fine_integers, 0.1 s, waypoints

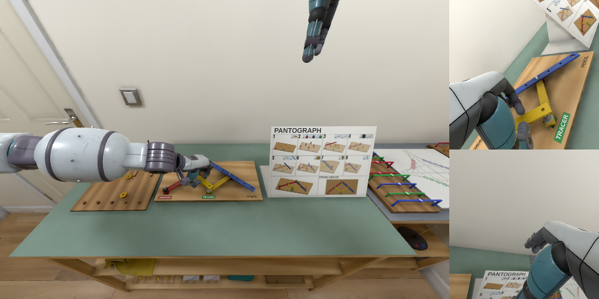R 689 -14 528, 0 0 -100, 99 -11 0, 119, tips 21 -14 152, 30 130 154, 6 130 155. L 568 269 56, 7 0 -100, -96 29 -6, 7, tips 24 -39 133, 26 -75 136, 9 -56 78. Base. Camera 210 30 571, 72 27 -63, 35 -94 0
68924,-1409,52795,23401,20939,-46,11900,2131,-1362,15190,2994,12960,15360,576,13028,15451,56810,26869,5606,-18449,24750,-624,655,2403,-3855,13349,2648,-7509,13563,863,-5591,7839,0,0,0

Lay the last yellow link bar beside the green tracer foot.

68886,-1345,52815,23315,21030,-15,11900,2124,-1353,15192,2996,12954,15362,572,13022,15453,56717,27178,5480,-18744,25119,-757,0,2504,-4645,13029,2749,-6818,13243,863,-5593,7830,-7,3,-3
